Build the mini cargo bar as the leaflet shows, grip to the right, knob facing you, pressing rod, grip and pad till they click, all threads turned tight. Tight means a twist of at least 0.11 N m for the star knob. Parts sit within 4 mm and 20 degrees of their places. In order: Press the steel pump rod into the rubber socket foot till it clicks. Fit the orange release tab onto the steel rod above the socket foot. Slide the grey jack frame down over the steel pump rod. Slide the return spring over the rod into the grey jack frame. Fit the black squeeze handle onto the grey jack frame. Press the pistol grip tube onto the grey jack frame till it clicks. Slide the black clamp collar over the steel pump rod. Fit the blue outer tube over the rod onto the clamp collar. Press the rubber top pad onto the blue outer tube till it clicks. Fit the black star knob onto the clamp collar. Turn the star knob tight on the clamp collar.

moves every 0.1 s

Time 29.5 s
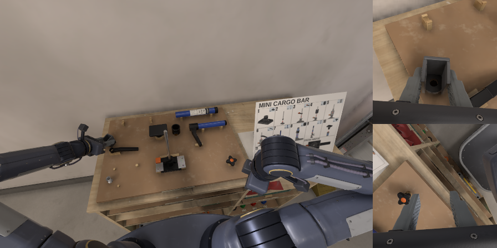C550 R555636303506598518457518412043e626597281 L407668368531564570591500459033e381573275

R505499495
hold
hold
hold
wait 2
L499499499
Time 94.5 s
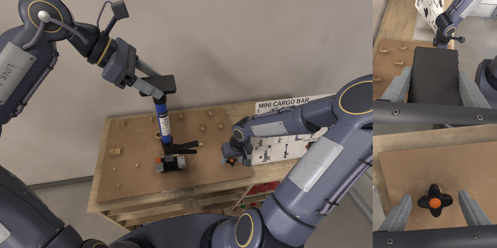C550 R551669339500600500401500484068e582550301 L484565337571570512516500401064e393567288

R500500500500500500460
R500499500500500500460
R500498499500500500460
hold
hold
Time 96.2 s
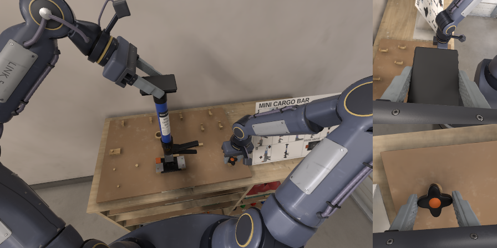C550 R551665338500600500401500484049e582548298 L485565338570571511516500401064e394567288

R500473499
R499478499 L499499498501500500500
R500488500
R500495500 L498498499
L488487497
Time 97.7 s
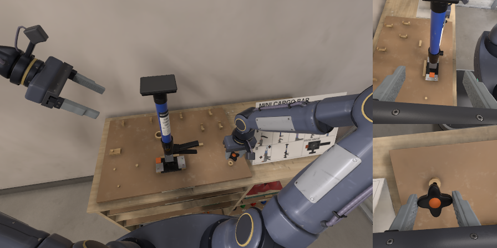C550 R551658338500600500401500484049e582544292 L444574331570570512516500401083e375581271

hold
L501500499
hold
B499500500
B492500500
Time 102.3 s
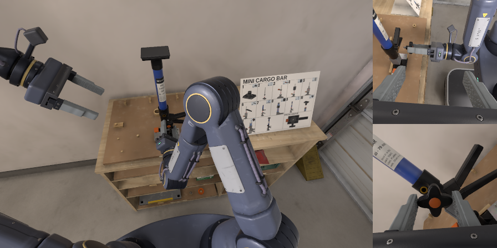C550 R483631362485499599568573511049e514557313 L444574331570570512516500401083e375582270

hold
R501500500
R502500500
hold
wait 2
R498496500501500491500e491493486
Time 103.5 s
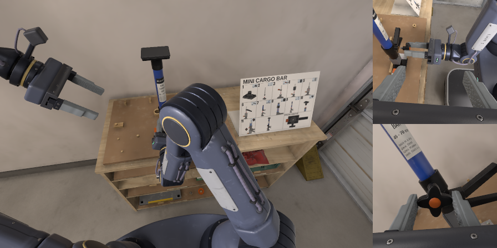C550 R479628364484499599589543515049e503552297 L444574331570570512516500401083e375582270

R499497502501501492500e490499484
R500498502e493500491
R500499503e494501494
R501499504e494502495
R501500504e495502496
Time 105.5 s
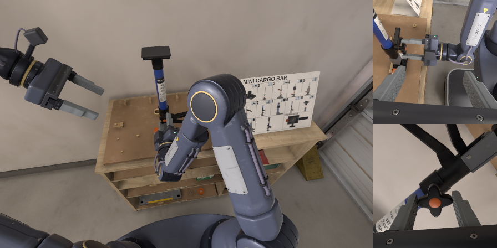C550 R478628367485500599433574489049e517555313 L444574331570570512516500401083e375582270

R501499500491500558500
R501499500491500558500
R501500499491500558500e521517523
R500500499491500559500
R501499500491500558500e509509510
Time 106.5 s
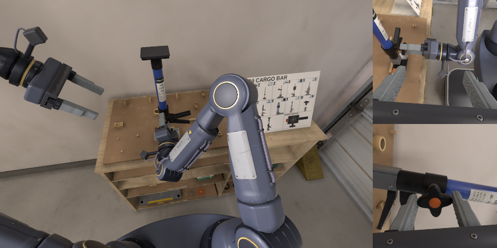C550 R478627367484500599485401497049e529564325 L444574331570570512516500401083e375582270

R501499499491499558500e500499500
R501499500491499557500e498498498
R501498499491500558500e499499499
R501498499491500558500e499500500
R501498500491500560500e500501501
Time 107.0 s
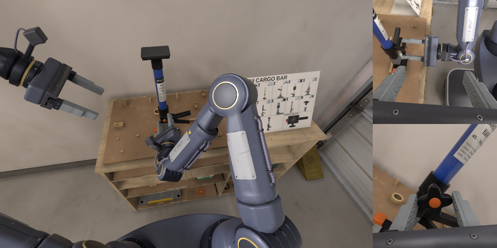C550 R478628367484500599581442513049e529563325 L444574331570570512516500401083e375582270

R501499499491500559500e505505505
R501499499491500557500
R501499499492500553500
R502498500495500534500
R502499499499499513500
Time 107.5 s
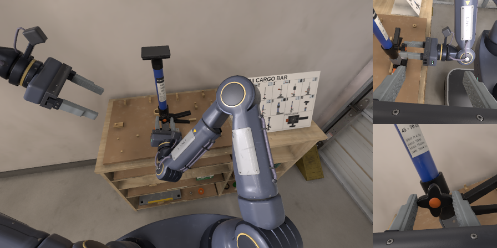C550 R478627367485500599593535514049e535569330 L444574331570570512516500401083e375582270

R501499499
R501499499501500500500
hold
hold
R501498499501500500515
hold
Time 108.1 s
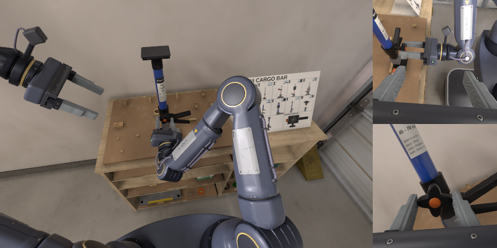C550 R478627367484500599592536515049e535569330 L444574331570570512516500401083e375582270

hold
hold
hold
hold
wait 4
R501500499502500488500
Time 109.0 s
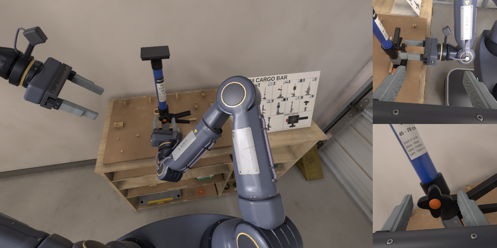C550 R478627367484499599592536515064e535569331 L444574331570570512516500401083e375582270

R500500500505500465500
R500499500508501449500
R501499499509501446500
R501499499509500446500
R501499499509500445500
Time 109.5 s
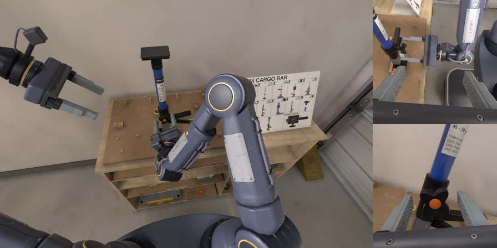C550 R478627367484499599586451513064e525560321 L444574331570570512516500401083e375582270

R501499499509501444500
R501499499509501444500
R501499499508501444500
R502500499508500445500
R502500499509500445500
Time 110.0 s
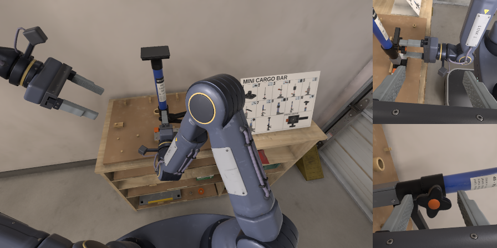C550 R478627367484500599498400499064e514554309 L444574331570570512516500401083e375582270

R501500499509500445500
R501499499509501444500
R501499499509501445500
R501499499509500445500
R502500499509500446500
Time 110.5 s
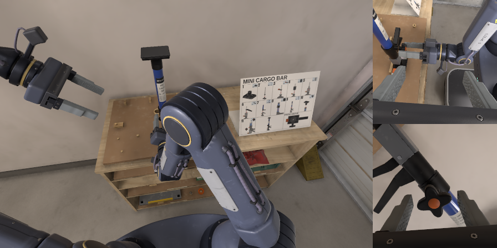C550 R478627367484500599413454486064e504552297 L444574331570570512516500401083e375582270

R502500499509500444500
R501499499509501445500
R501499499509501444500
R501499499509500445500e478507471
R502499499509500444500
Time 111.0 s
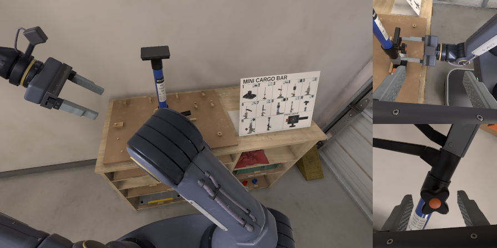C550 R478627367484500599418556487064e492554283 L444574331570570512516500401083e375582270

R502499498508501446500
R502499499507501457460
R501499499503500480460
R501499499501500495460
R502499499500500500500
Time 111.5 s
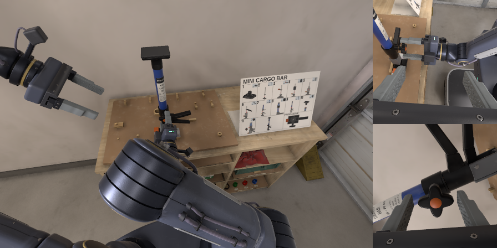C550 R478627367485500599465593495056e486558274 L444574331570570512516500401083e375582271

R501500499500500501460
R501499499500500501490
R501499499498500513490
R501500500494500537490
R501500500492500553500
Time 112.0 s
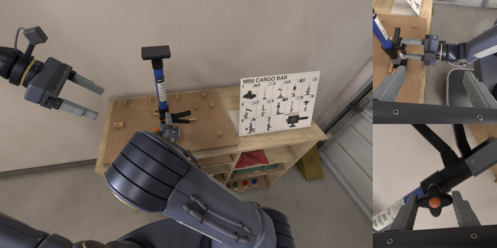C550 R478627367485500599441581491049e489556278 L444574331570570512516500401083e375582271

R501500499491499558500
R501499499491499558500
R500499500491500558500
R500499500491500557500
R500499500491500557500
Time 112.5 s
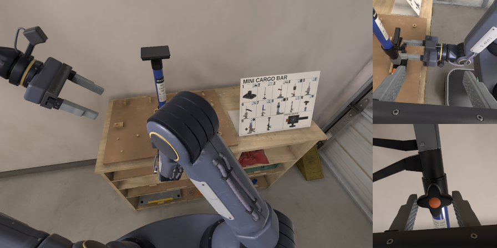C550 R478628367485500599403483485049e501552294 L444574331570570512516500401083e375582270

R501499499491500559500
R501499499492500558500
R501499500492499558500e516504523
R501498500492500558500
R501498499491500559500
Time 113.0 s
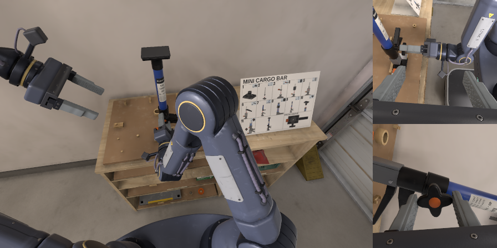C550 R478628367484500599474404496049e512553307 L444574331570570512516500401083e375582270

R501498499491500558500
R501499499492500559500
R501499499492500559500
R501498500494500546515
R501498500497500521500
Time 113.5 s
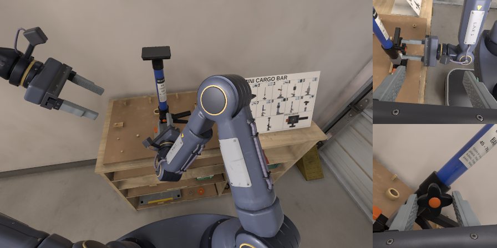C550 R478628367485500599569429511049e522558318 L444574331570570512516500401083e375582270

hold
hold
hold
hold
hold
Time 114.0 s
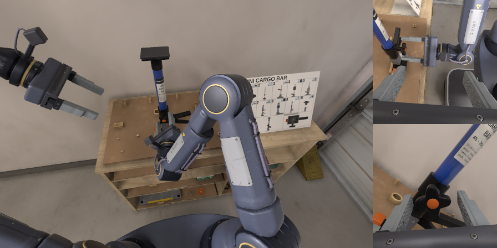C550 R478627367484500599573432511064e523559319 L444574331570570512516500401083e375582270

hold
hold
hold
hold
R502500499504500477500
R502500499508500453500
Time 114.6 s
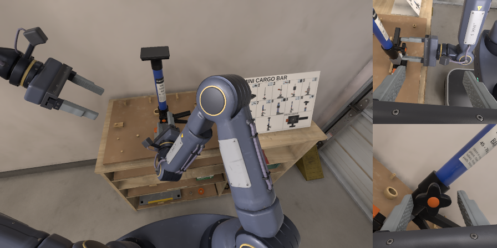C550 R478628367484499599554416508064e521558317 L444574331570570512516500401083e374582270

R501499498509500445500
R501499499509500445500
R501500499509500445500
R501500499509500445500
R501500499508501445500
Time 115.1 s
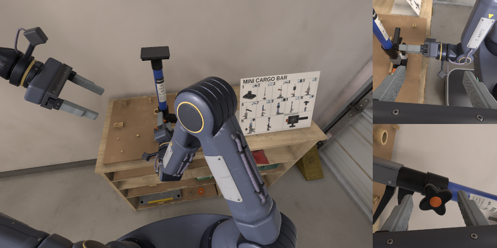C550 R478628367484500599453412492064e510553305 L444574331570570512516500401083e375582270

R501499499509501445500
R502499499509500445500
R502500499509500444500
R501500499509500445500
R501499499509500444500
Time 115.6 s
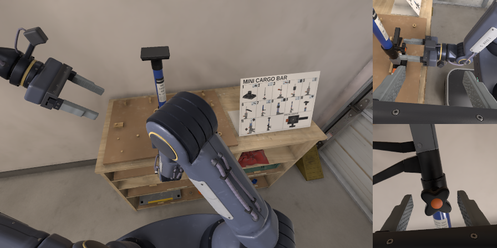C550 R478628367484500599402489484064e500552292 L444574331570570512516500401083e375582270

R502499499509501445500
R502499499509501445500
R501499499509500445500
R501499499509500445500e478511470
R502499499509500445500
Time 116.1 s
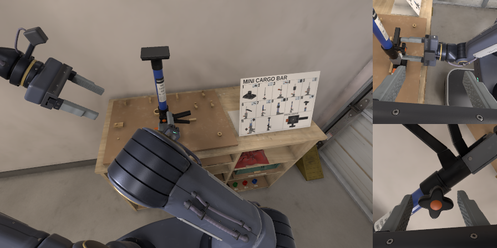C550 R478628367484500599453588493064e488556277 L444574331570570512516500401083e375582270

R501499499509500446500
R501499499509501445500
R501498499509501446500
R501499499509500445500e479527467
R502499499508500449460
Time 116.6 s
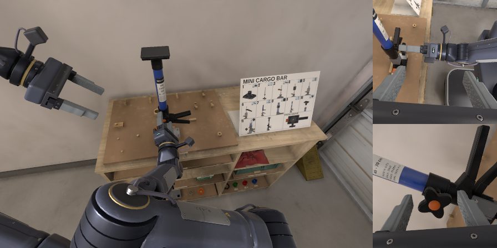C550 R478628367484499599552585509064e477568261 L444574331570570512516500401083e375582271

R501499499505501468460
R501499499502501489460
R501499499500500499460
R502500499500500501490
R502500499500500501490
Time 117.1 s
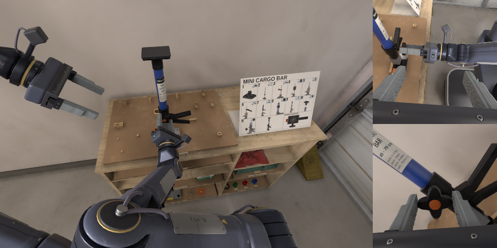C550 R478627367485499599567573511049e474572256 L444574331570570512516500401083e375582271

R501500499499500504490
R501500499496500523500
R501500499493500544500
R502500500491500553500
R502500500491499554500
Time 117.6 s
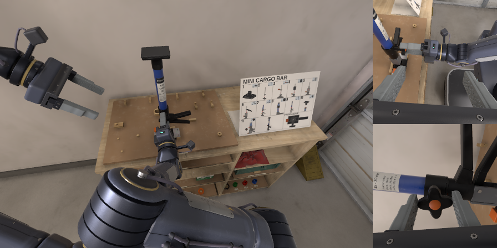C550 R478628367485499599508600502049e480564265 L444574331570570512516500401083e375582271

R501500499491499555500
R501500499491500555500
R501499499491500555500
R501499500491499554500
R501499500491499555500e519491526
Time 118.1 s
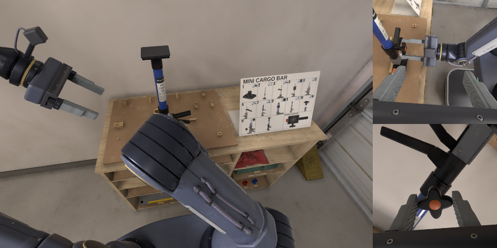C550 R478628367485500599418555487049e492554282 L444574331570570512516500401083e375582270

R501499499492500554500
R500499499492500554500
R500499500492500555500
R501498500492500555500
R501498499492500554500
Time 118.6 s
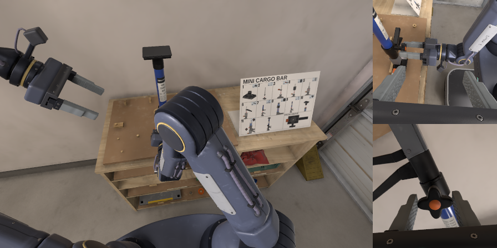C550 R478628367485500599411456486049e502552296 L444574331570570512516500401083e375582270

R501498499492500555500
R501499499492500556500
R501499500492500554500
R501498500492499554500
R501499499492500555500
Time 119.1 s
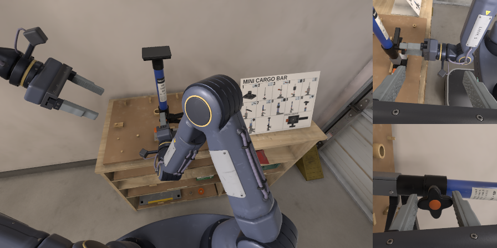C550 R478628367484500599496400500049e514554309 L444574331570570512516500401083e375582270

R502499499493500550515
R501499499496500532500
hold
R501499500500500501500
R502500500500500500500
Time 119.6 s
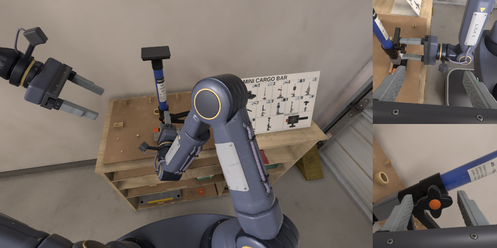C550 R478627367484499599534406505064e518556314 L444574331570570512516500401083e375582270

R502500499
hold
hold
hold
R501500499504500477500
R501500499507500453500
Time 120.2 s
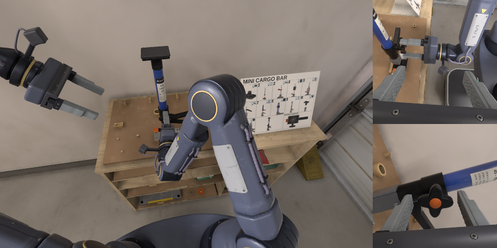C550 R478628367484499599519402503064e516556312 L444574331570570512516500401083e374582270

R500499499508500446500
R501499499509500444500
R502500499509500445500
R502500499509500445500
R501499499509500444500
